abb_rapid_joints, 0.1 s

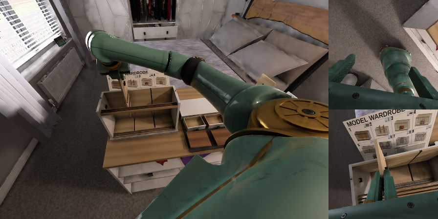R joints 78 33 -64 90 88 -128 123, 597 -252 1168, 46 -30 -84, -56 -83 -1, 6. L joints 92 61 -85 120 129 -114 97, 390 269 1133, 0 0 -100, 0 -100 0, 110. Torso joints 444. Base. Head -43 46. Camera 94 -55 1482, 51 -47 -72, -68 -73 0
T_ROB_R: MoveAbsJ [77.6,33.0,-63.7,90.0,88.2,-127.7,122.8], vmax, fine, tool0;
T_ROB_R: g_MoveTo 5.6;
T_ROB_L: MoveAbsJ [91.8,61.0,-85.3,119.9,129.1,-114.3,96.5], vmax, fine, tool0;
T_ROB_L: g_MoveTo 110.0;
Set_torso [443.5];
Set_base [0.0,0.0,0.0];
Set_head [-42.9,46.2];

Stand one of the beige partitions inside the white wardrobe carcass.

T_ROB_R: MoveAbsJ [72.7,33.3,-64.7,90.1,80.9,-121.1,120.3], vmax, fine, tool0;
T_ROB_R: g_MoveTo 0.0;
T_ROB_L: MoveAbsJ [91.9,61.0,-85.3,119.8,129.2,-114.3,96.5], vmax, fine, tool0;
Set_base [0.0,0.1,0.0];
Set_head [-42.8,46.2];
